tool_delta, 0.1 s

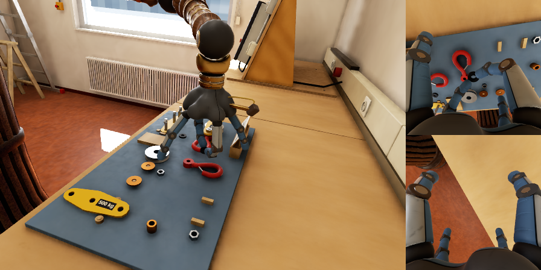R -423 164 -4, 1 100 -1, 2 -1 -100, 195, tips 0 -110 179, 109 0 179, 0 109 179, -109 0 179. L 36 348 571, 1 100 0, 32 -1 -95, 20, tips 0 20 163, 119 0 176, 0 -20 163, -120 0 175. Base. Camera 1416, 4 47 88, 100 -8 0

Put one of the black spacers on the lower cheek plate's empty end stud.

R500500500500500500500 L488444504501499500485t500496497i500500500m501506496r503500502 B500500500
